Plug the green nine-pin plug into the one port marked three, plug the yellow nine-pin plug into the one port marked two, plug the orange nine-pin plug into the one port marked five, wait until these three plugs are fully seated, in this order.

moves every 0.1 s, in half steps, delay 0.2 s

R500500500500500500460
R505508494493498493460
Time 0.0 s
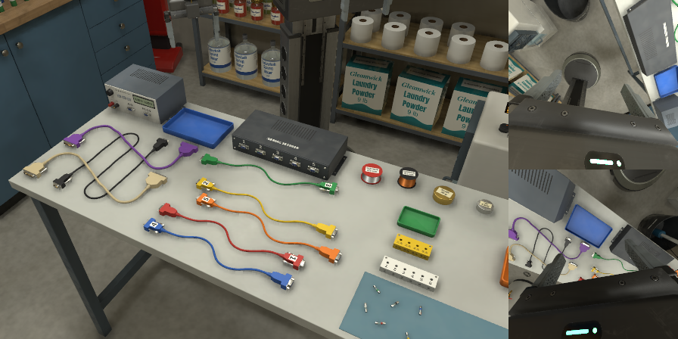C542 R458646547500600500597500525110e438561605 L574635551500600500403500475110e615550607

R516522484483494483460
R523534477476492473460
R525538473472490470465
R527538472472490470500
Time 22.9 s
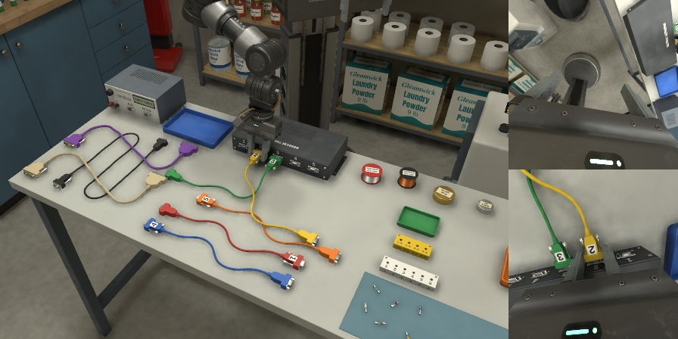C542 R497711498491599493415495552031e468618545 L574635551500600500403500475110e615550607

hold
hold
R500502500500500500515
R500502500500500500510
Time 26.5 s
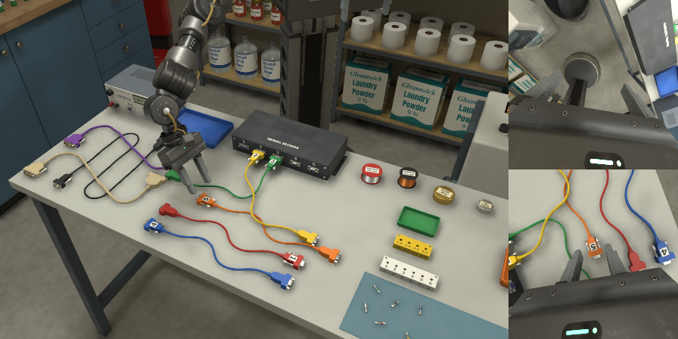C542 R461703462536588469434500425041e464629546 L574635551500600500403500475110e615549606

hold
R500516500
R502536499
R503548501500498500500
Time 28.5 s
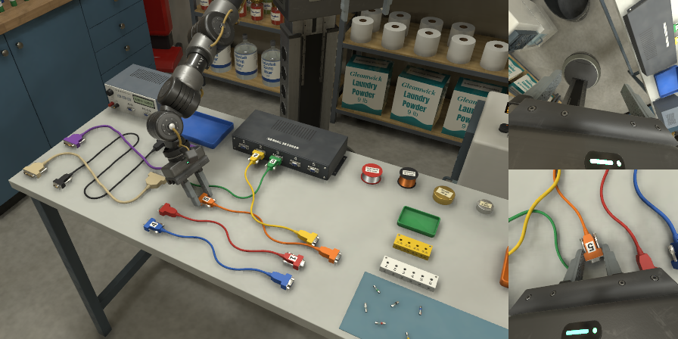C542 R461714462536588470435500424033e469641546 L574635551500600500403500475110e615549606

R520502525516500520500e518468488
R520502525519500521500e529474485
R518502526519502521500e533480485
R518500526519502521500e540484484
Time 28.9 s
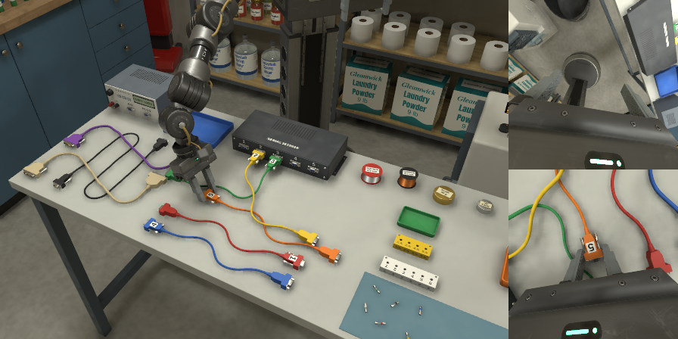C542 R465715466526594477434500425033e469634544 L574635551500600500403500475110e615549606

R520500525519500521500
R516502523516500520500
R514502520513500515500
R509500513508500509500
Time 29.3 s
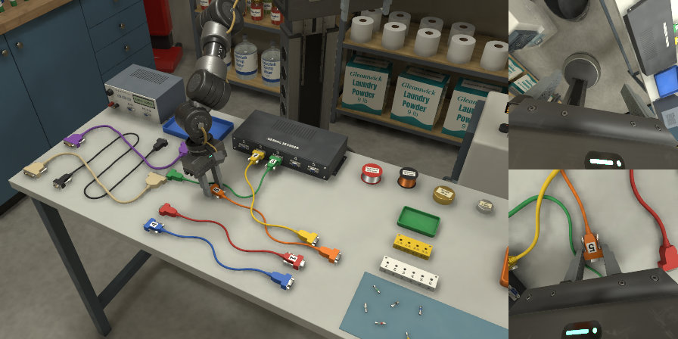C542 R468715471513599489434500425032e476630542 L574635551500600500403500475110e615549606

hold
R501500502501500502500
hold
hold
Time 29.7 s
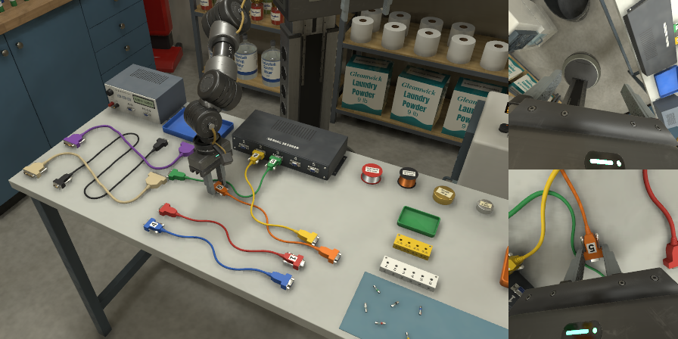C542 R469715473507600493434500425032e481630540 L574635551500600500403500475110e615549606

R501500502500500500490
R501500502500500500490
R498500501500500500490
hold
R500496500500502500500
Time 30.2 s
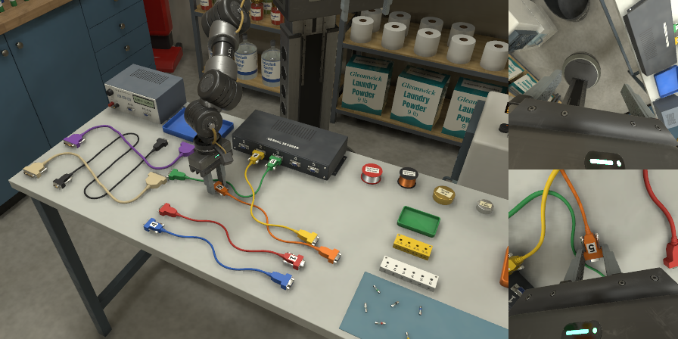C542 R470715473507600493433500425031e480629540 L574635551500600500403500475110e615549606

R503470501500508500500
R507440500500516500500e494458499
R526422499500532500500e501448502
R550428502500546500500e504456499
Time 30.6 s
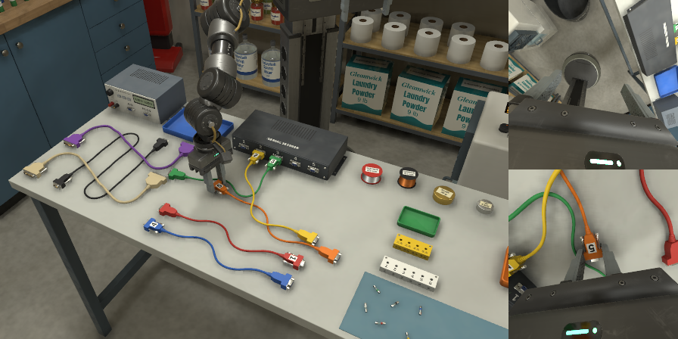C542 R470712473507600493431500428031e480628540 L574635551500600500403500475110e615549606

R576450501500554500500e510466500
R590474501502556499500e518480495
R598494501502556499500e527490493
R601500498500558500500
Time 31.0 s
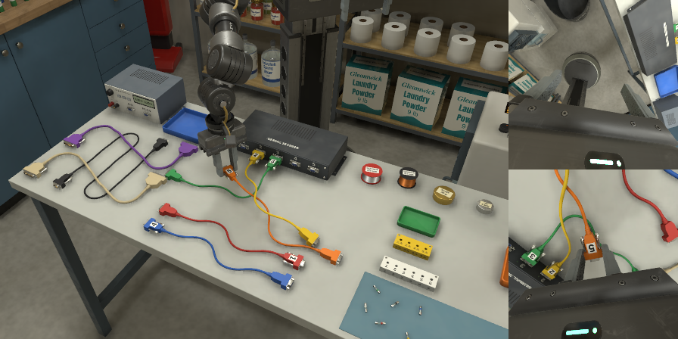C542 R480700473505599491413500451031e480619540 L574635551500600500403500475110e615550607

R599500500500556500500
R599500500500556500500
R600502501500556500500
R600502501500556500500e578504490
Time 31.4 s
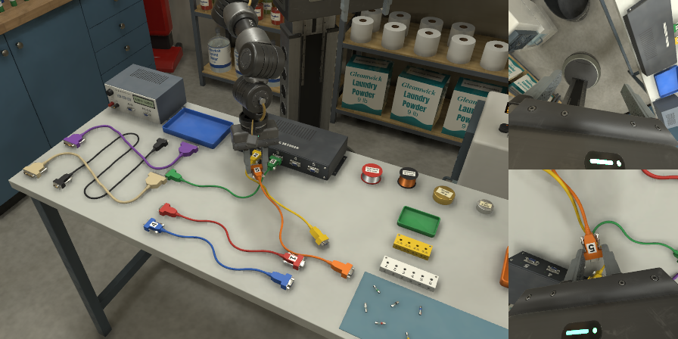C542 R499700473501600491401500488031e487618539 L574635551500600500403500475110e615549607

R598504501500556500500e589502495
R595508500498556501500e597508499
R583522501498552501500e601528506
R566536501498546501500e599544510
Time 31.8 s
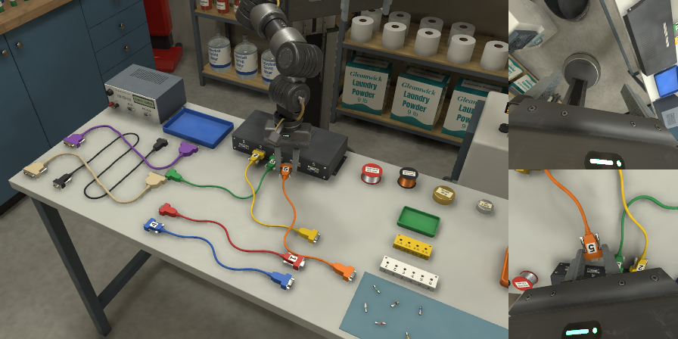C542 R518701473498600491403500526031e502620537 L574635551500600500403500475110e615549607

R540544502500532500500e564540509
R517536500e529528507
R503522501e506514501
hold
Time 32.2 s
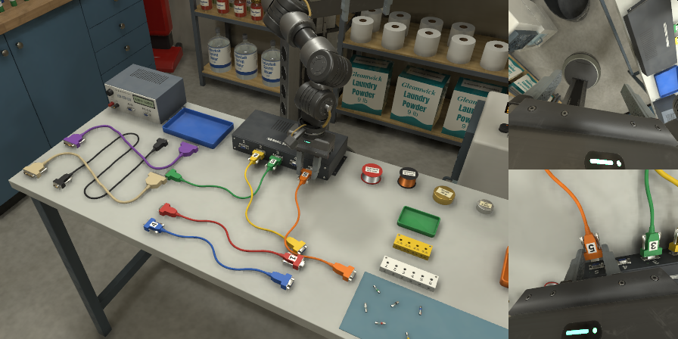C542 R529707473494600492414499551031e520626539 L574635551500600500403500475110e615549607

hold
hold
R500500500500502500500
R500500500
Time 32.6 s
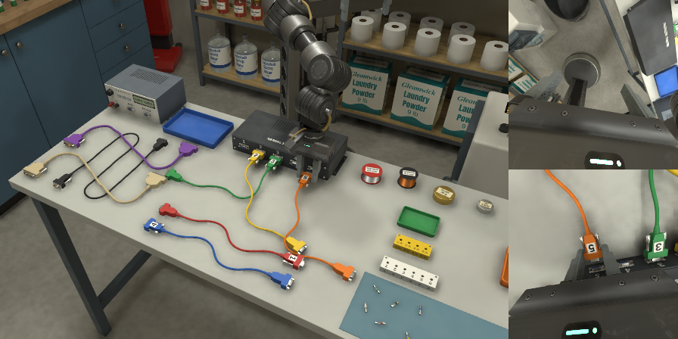C542 R529709473495600492414500551031e521628539 L574635551500600500403500475110e615550607

hold
hold
hold
R503504508498500501500
R508506512497502502500
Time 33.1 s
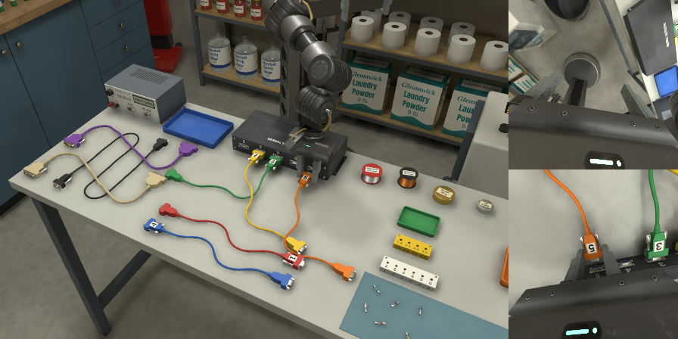C542 R529709473495600492414500552031e521628539 L574635551500600500403500475110e615550607

R509504513
R509500513
R509498513e473482497
R509498513e473482497 Le500500500
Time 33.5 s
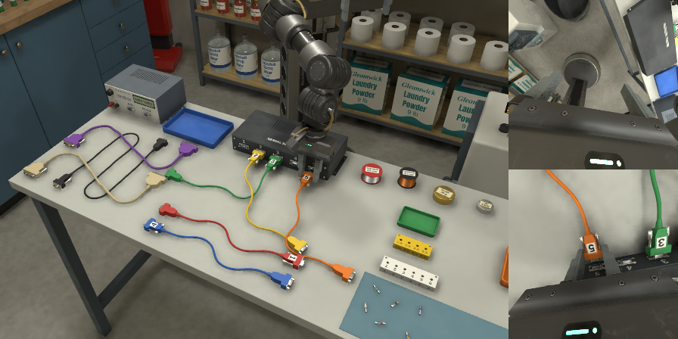C542 R530710475494599490415500552031e517627538 L574635551500600500403500475110e615550607

R509498516e479488498
R511500519e479494498 Le501492497
R513500523
R515500526
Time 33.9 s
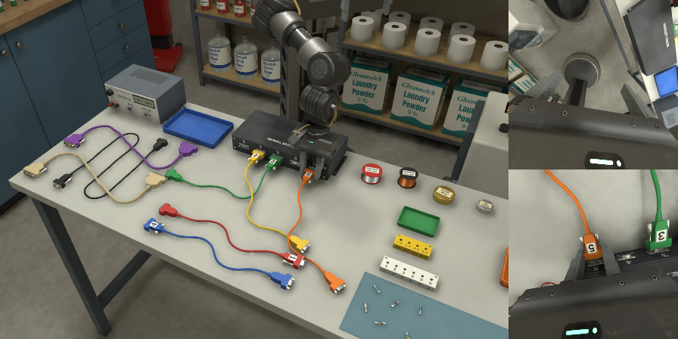C542 R532710477493599490415500552031e512624537 L574635551500600500403500475110e615550607

R515502526503498498500
R511500519
R506500508
R499500498
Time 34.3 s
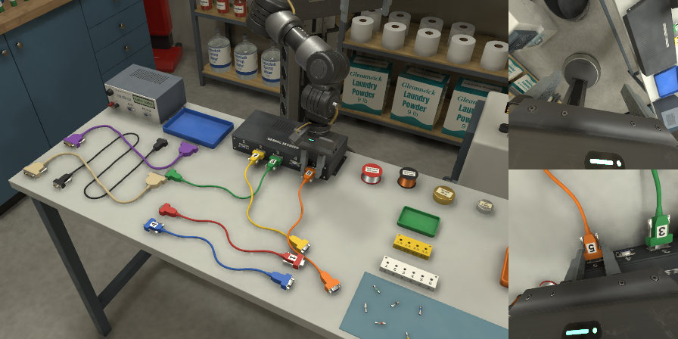C542 R532710478493599488415500553031e509623537 L573635550500600500403500475110e615549606

R498500497
hold
hold
hold
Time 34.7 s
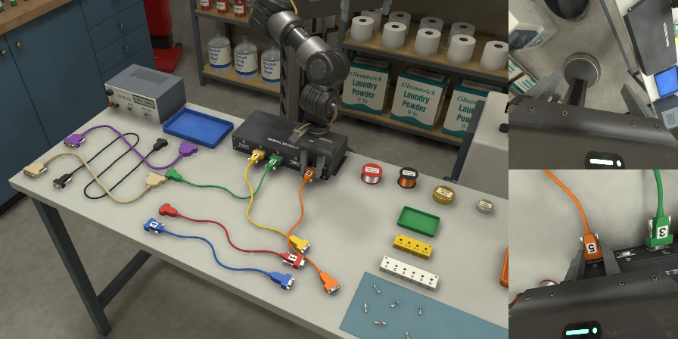C542 R532710478494599490415500552031e511624537 L574635552500600500403500475110e615549607

R499500498500500500515
R500500500498500501510
R501500502
hold
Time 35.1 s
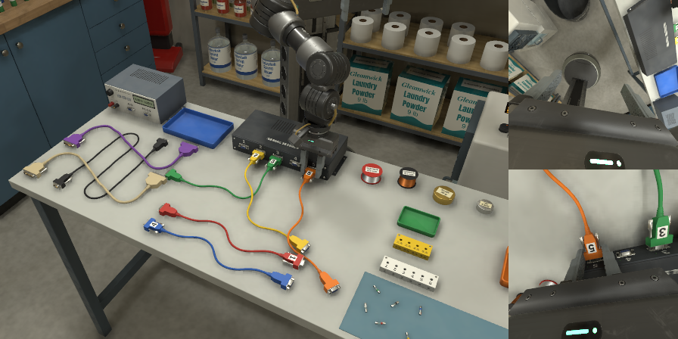C542 R532710478495599491415500552031e511624537 L574635551500600500403500475110e615549607

hold
R500500500
hold
hold
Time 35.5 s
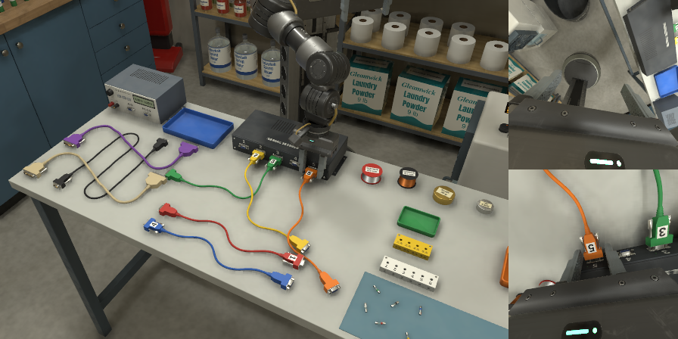C542 R532710478494599490415500552041e510624537 L574635551500600500403500475110e615549607

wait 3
R500470500
R498438501500500500519
R495404506e475426503
R488394518e466410507
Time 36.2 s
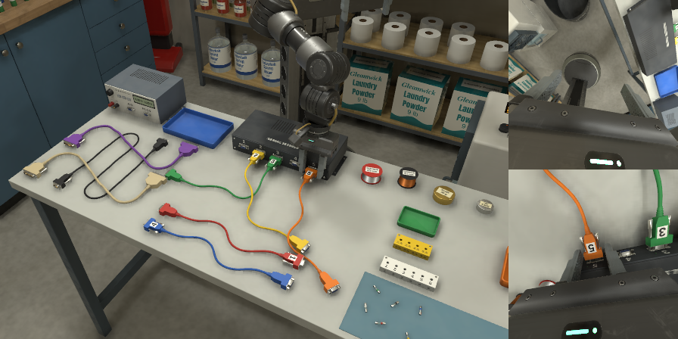C542 R532709478494599490415500552041e510623537 L574635551500600500403500475110e615549607

R479396526e454408510
R475412534e450416515
R476432531e455430516
R481448525
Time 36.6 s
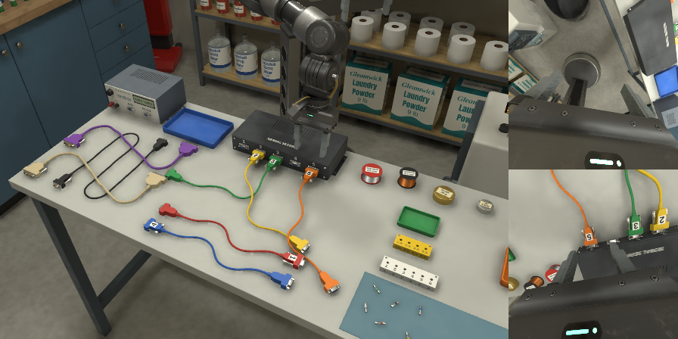C542 R531690480494599490415500552060e504608538 L574635551500600500403500475110e615549607

R490470514
hold
hold
hold
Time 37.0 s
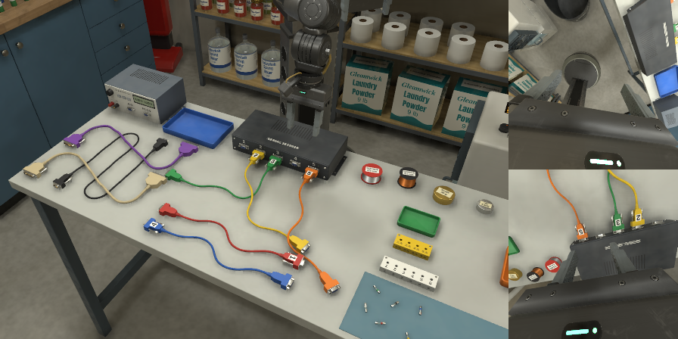C542 R527679485494599490415501552060e496597541 L574635551500600500403500475110e615549607

hold
R498500501
hold
hold
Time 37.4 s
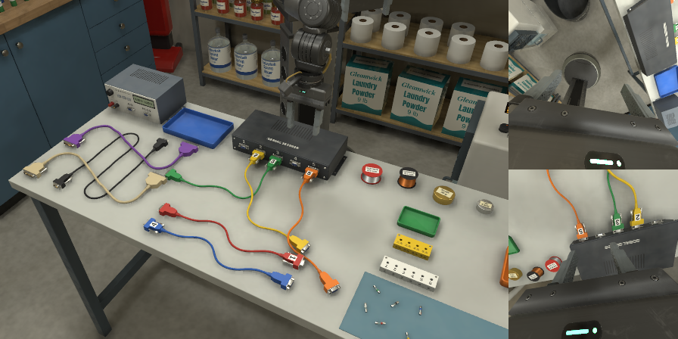C542 R527679485494599490415500552060e496597541 L574635551500600500403500475110e615549607

hold
hold
hold
hold
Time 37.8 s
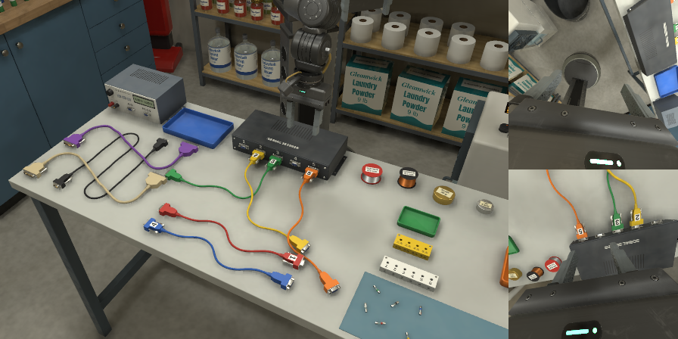C542 R527679485494599490415500552060e496597541 L574635551500600500403500475110e615549607

hold
hold
hold
hold
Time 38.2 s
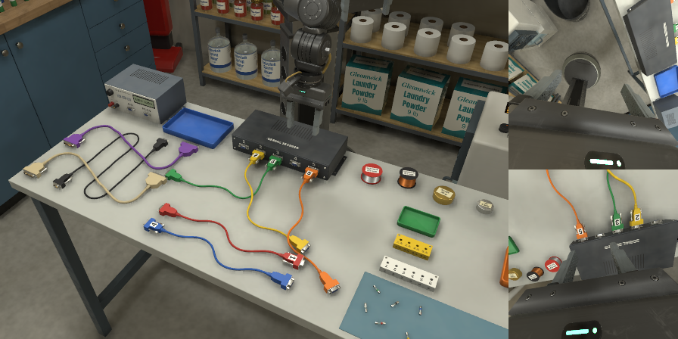C542 R527679485494599490415500552060e496597541 L574635551500600500403500475110e615549607

done
